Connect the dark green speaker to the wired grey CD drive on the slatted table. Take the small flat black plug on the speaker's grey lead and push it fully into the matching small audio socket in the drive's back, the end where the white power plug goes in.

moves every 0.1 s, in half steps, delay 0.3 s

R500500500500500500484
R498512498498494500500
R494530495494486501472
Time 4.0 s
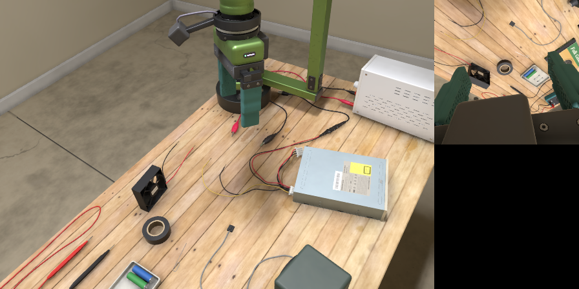C545 R496594367494599488533491406094e499538451

R489550491489478505500
R485568488487470507462
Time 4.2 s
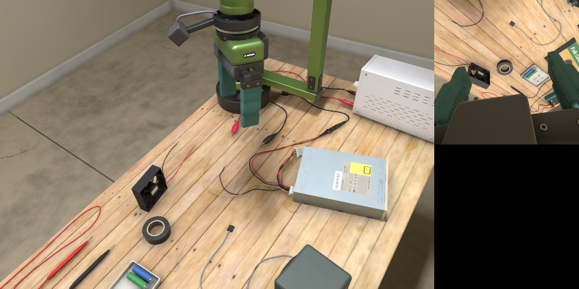C545 R496594367494599488534491406094e499538451

R483580488485466507500
R485584488485466507479
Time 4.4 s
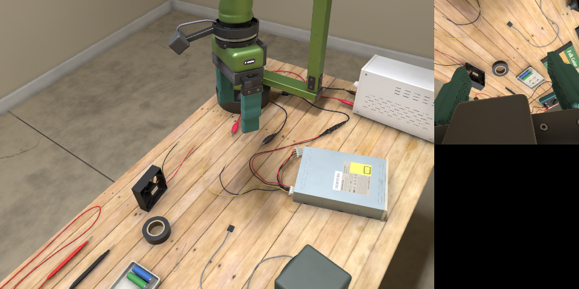C545 R495598366494599485540488409085e498538452

R485584488485468509500
R485586488485468509488
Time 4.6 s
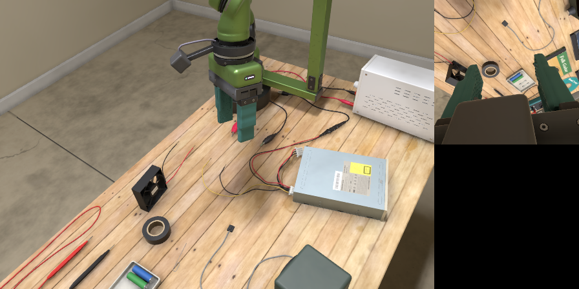C545 R493607364494598479551485415057e498538453

R485588488485470509500
R485590488487472511500
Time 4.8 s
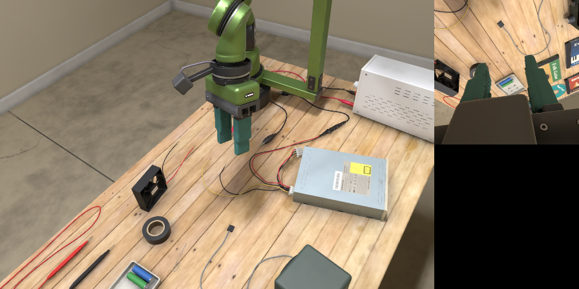C545 R492616363494596473562482424043e498538453

R487592489487474511500
R487592489487476511500
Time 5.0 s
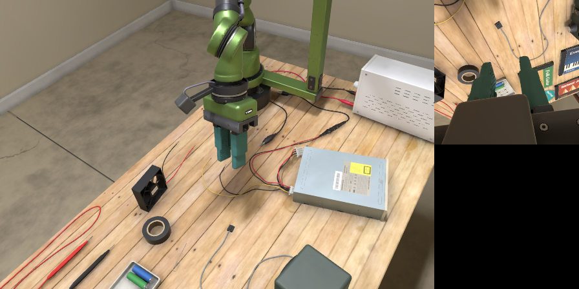C545 R490626362495594467571481433031e497538452

R489584491489478509500
R491570493491484507500
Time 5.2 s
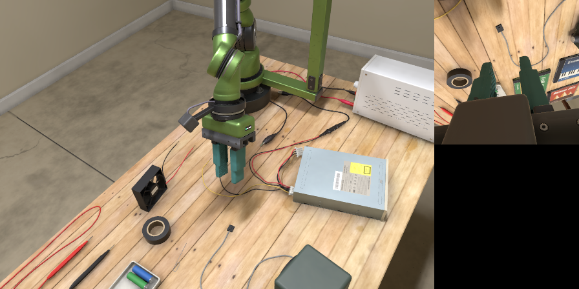C545 R488636361495593462579481442031e496539448

R494554495493488505500
R496538496495492506500
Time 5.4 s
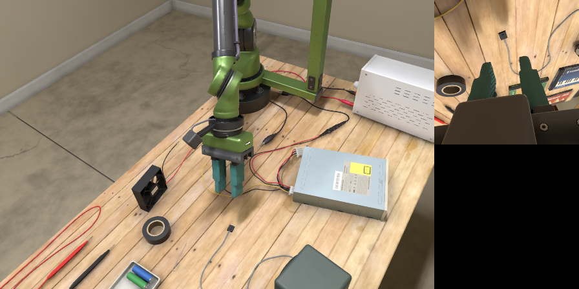C545 R487647360495591458585482450031e494541443

R496522498498496504500
hold
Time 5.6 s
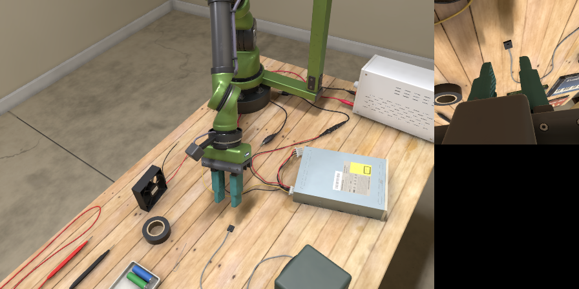C545 R486654359495589455588482455031e493544437

hold
hold
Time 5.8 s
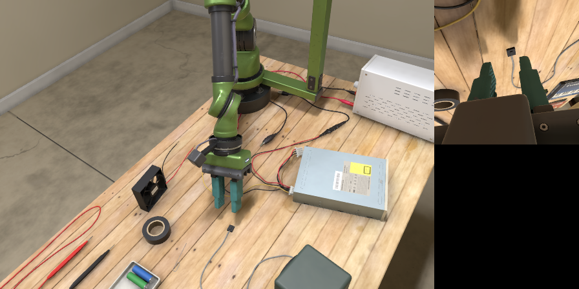C545 R486658359495588454589483458031e493545434

hold
R499502490512500499497
R498506480526500497500
R498510476535500495500
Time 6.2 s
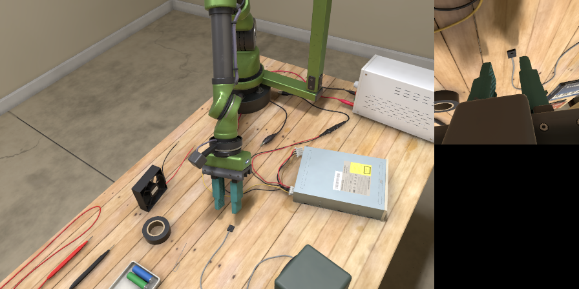C545 R486658359495588453589483458031e493546433

R497510472539500496500
R497512472539500496500
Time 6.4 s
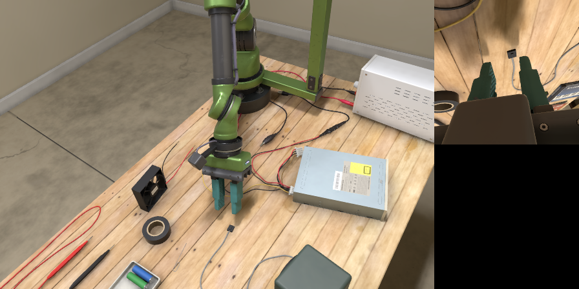C545 R486658358495590457589485457031e492546432

R496516476535500495500
R498524482528500497500e481552450
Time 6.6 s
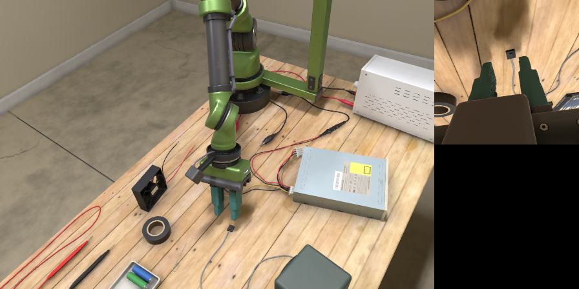C545 R485659355496595469589489456028e489549428

R499530486520500498500e478548458
R499526492510500499500
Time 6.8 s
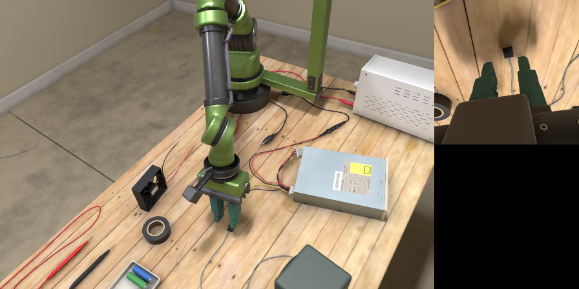C545 R485661352498599484589494454028e487554421

R500518498504500500497
R498512500
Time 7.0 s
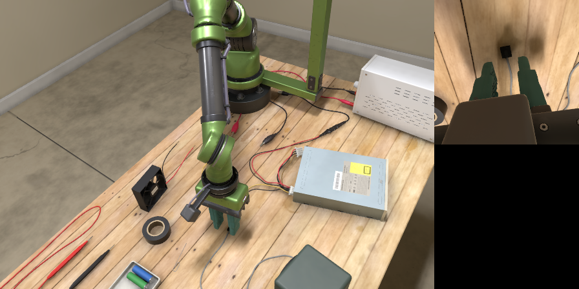C545 R485663350499600495589498454028e486560416

R500508500500500500472
hold
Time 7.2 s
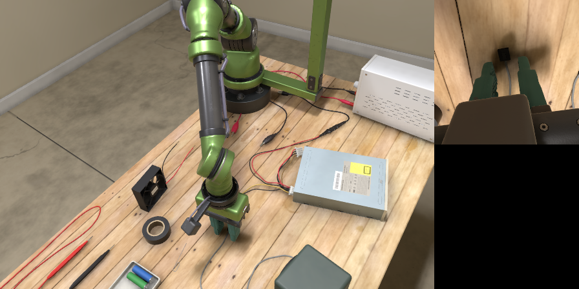C545 R485666348500600500589500454028e484564412

hold
hold
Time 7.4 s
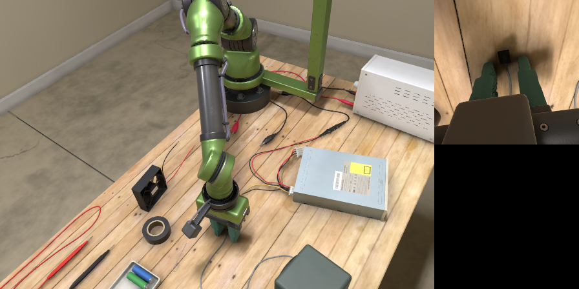C545 R484668349500600501589501454027e484565412

hold
hold
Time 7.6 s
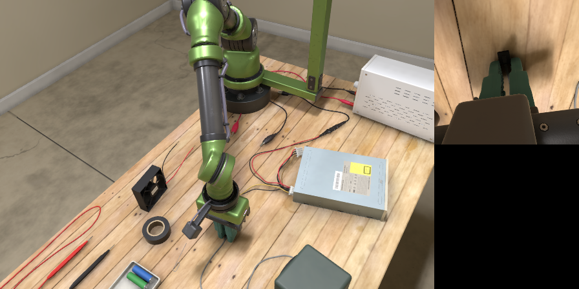C545 R485668348500600500589500454012e484565412

R503476506498506498500
R510452517498514496500
R525442535499528490500
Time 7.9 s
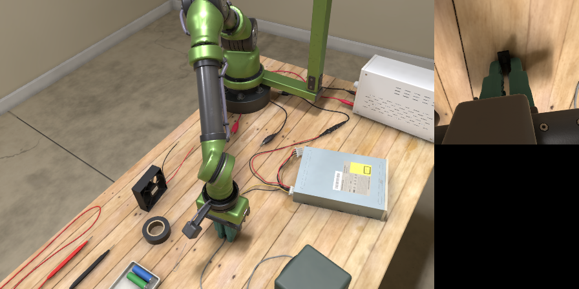C545 R485668348500600500589500454011e484565412

R537446550497540486500
R542456558498548484500
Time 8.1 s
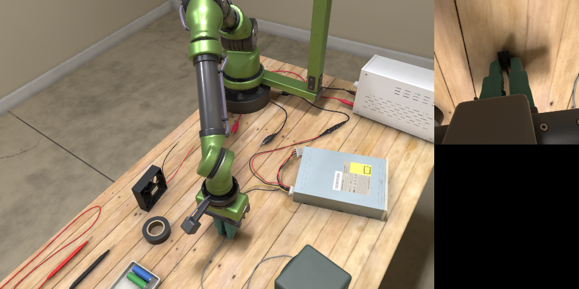C545 R485664350501600499587499451011e484564413

R546466563502550482500
R546476563504550480500
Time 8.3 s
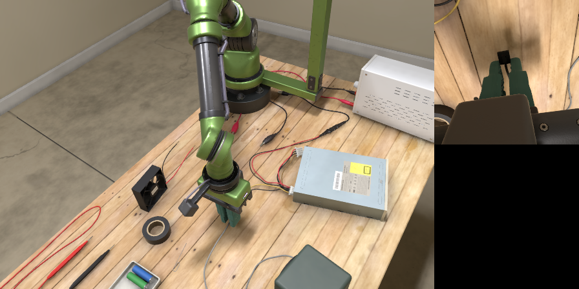C545 R488658354505600498580495441011e484558418

R548482561504552478500
R548488563504552478500
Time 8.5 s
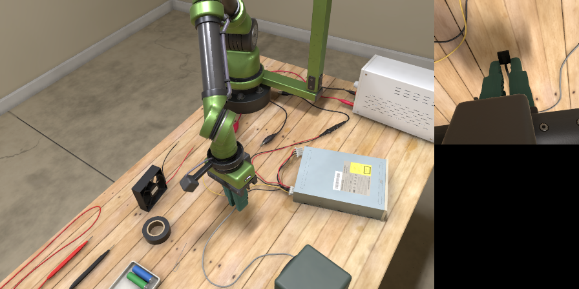C545 R493653361511599496567489427011e486552425

R548492563506550479500
R550494561510548479500
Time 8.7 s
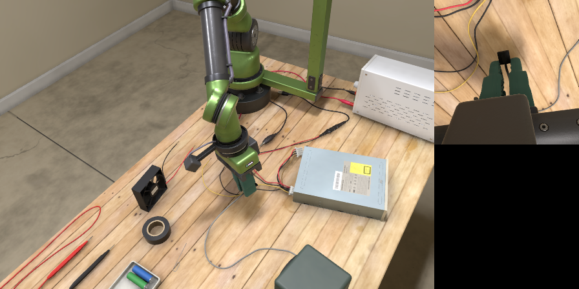C545 R499651368518598494550486415011e487548431

R552496561510548479500
R554502562512548477500
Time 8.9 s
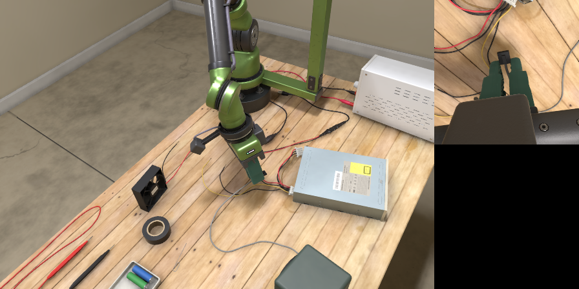C545 R504650375524597491531484406011e488544437

R552506559512546477500
R547506549512540479500
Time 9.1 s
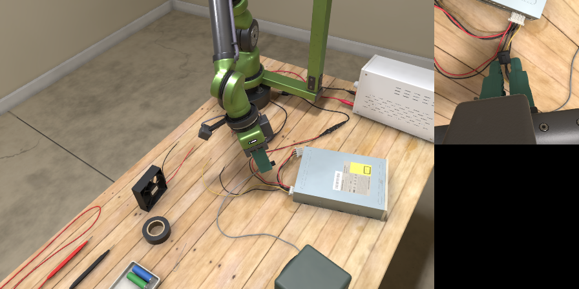C545 R510649382530595489511485402011e490542443

R538508540510532483500
R529508529507522487500
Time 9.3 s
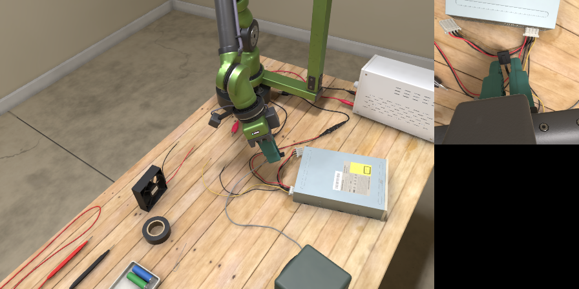C545 R516650388536592487492490401011e492540448

R520506518507514491500
R511504509504508496500
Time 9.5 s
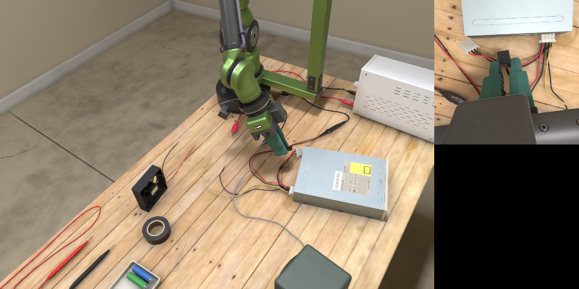C545 R521650393541590485477495403011e493539451

hold
hold
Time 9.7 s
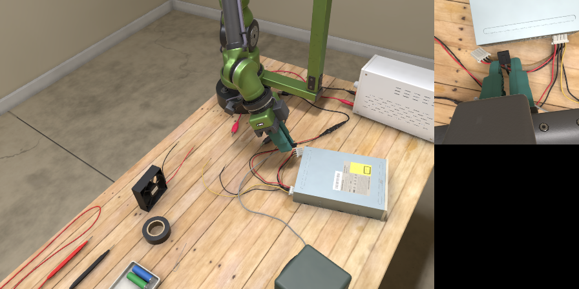C545 R524651396544589485469499405011e494538452

hold
R500506500501496508500
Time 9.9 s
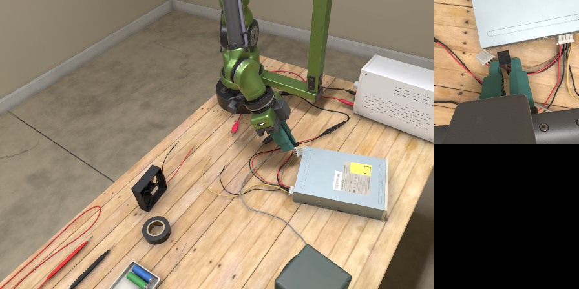C545 R524652397544588485467500406011e494538452

R500512500502494518500
R500516500504492522500
R500518500506492525500
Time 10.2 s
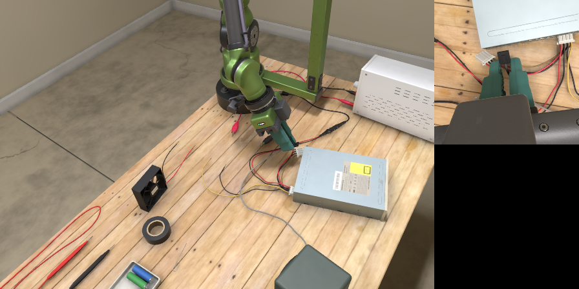C545 R524652397544588485467500406011e494538452

R500520500508494525500
R500522498506494525500
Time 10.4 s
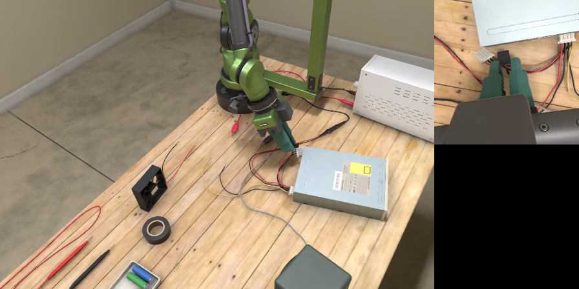C545 R525653397539591487469499405011e495538451

R502524498506496523500
R504526498506498521500
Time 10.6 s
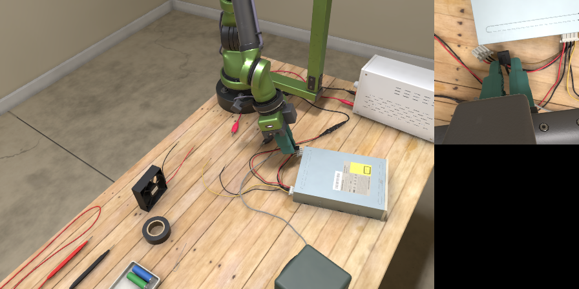C545 R525655397530595490473498404011e496539449

R504530500505500515500
R504530500503502508500
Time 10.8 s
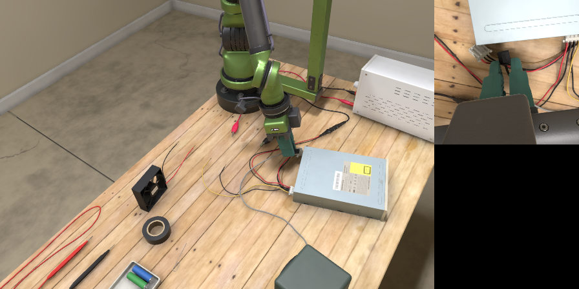C545 R525658397521597493475498403011e498540446

R504522500
R504514498
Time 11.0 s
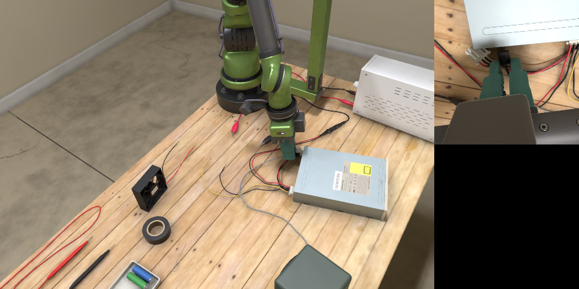C545 R525660397514599495476499403011e501541443

R502510498
R504504498
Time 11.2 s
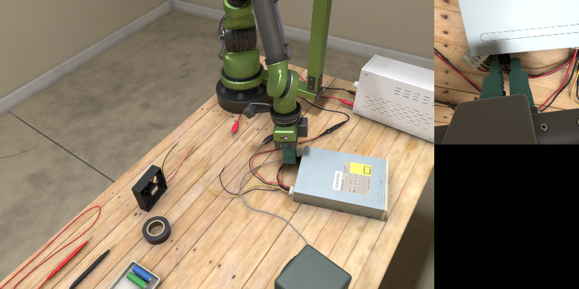C545 R525664397510599497476499403011e503542439

R504502498
R504502498
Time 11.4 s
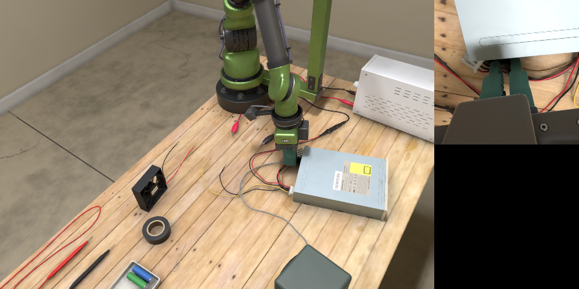C545 R526665397510599497476499403011e503543438

hold
R502502498
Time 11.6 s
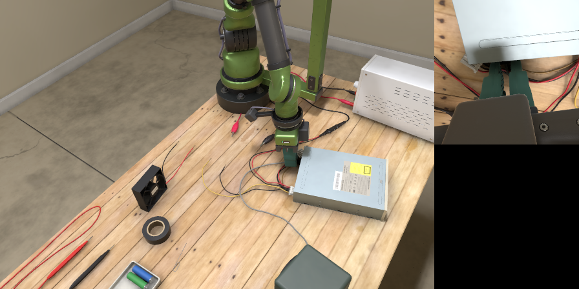C545 R526666397510599497476499403011e503543437

R502504496
hold
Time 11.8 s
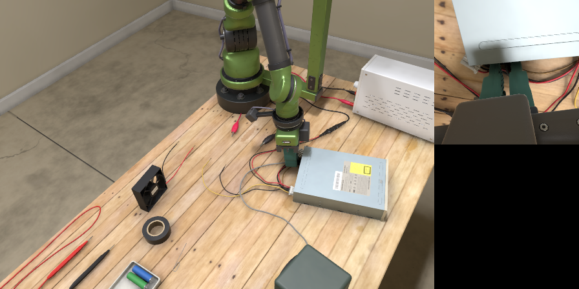C545 R526666397510599497475499403011e504544437

R504502498502504504500
R504500498503508508500
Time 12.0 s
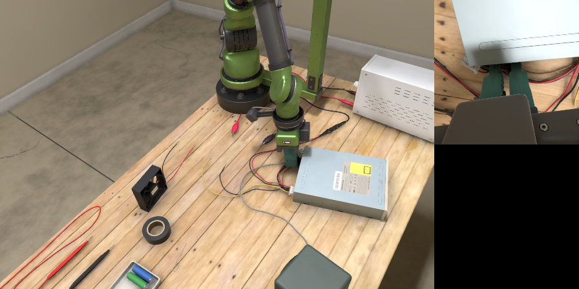C545 R526666397510599497475499403011e504544437

R506500501503510510500
R506498501503510510500
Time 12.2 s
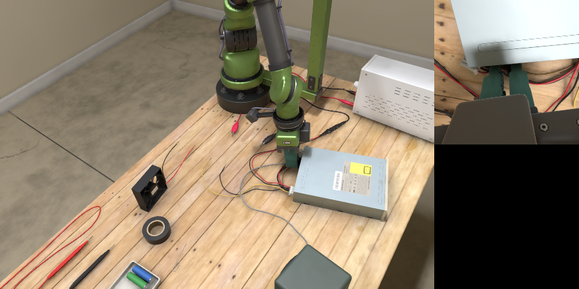C545 R527666396510599497476500403011e504544437

R506498499503508508500
R508500499502504504500
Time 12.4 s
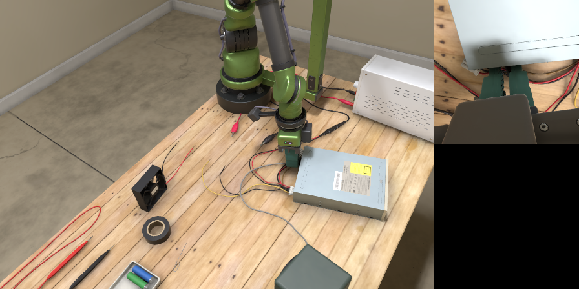C545 R527666396507600498473500404011e506544437

R506500499
hold
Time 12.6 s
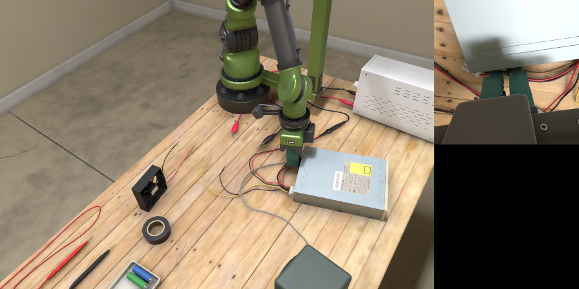C545 R527666397502600499469500405011e508544437

hold
R500500500500500500500
